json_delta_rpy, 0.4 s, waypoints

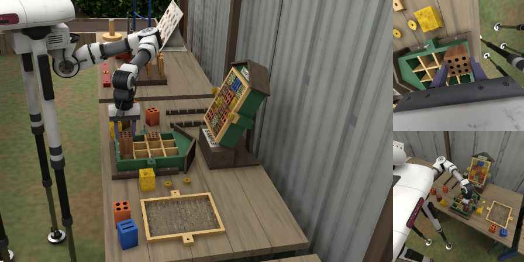R 324 -393 935, 0 0 -100, -94 35 0, 50. Base. Camera -198 -1605 1730, 49 71 -51, 84 -54 6

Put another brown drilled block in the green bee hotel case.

{"arm": {"position": {"x": 7.4, "y": 15.6, "z": -10.7}, "rotation": {"roll": 0.1, "pitch": 0.0, "yaw": 0.2}, "grip": 0.37}}
